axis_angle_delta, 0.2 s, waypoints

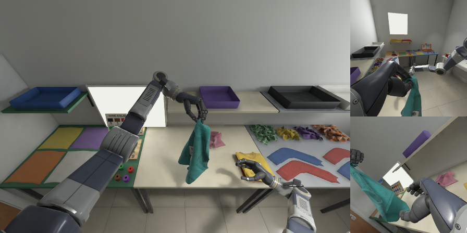R 442 -338 1031, 2 99 -14, 99 0 14, 58, tips 15 10 124, 21 83 125, 4 83 125, -12 84 122, -27 85 109. L 504 -94 1313, -65 -25 -72, -9 96 -26, 0, tips 16 -47 121, 21 -61 126, 4 -58 124, -12 -54 122, -28 -57 109. Base. Head 0 40. Camera 120 -2 1662, 77 0 -64, 0 -100 0

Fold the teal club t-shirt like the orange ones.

right position: 0.0 0.0 0.0; rotation: -0.70 -0.55 -0.46 0.5; gripper: 5.8; thumb: 0.0 -0.1 0.0; index: 0.0 0.1 0.0; middle: 0.0 0.0 0.0; ring: 0.0 0.1 0.0; little: 0.0 0.0 0.0
left position: 0.0 0.0 0.0; rotation: 0.07 0.37 0.93 0.4; thumb: 0.2 -1.8 -0.9; index: -0.1 1.7 -0.6; middle: 0.0 0.4 -0.2; ring: 0.0 -0.1 0.0; little: 0.0 0.0 0.0
base: 0.0 0.0 0.0
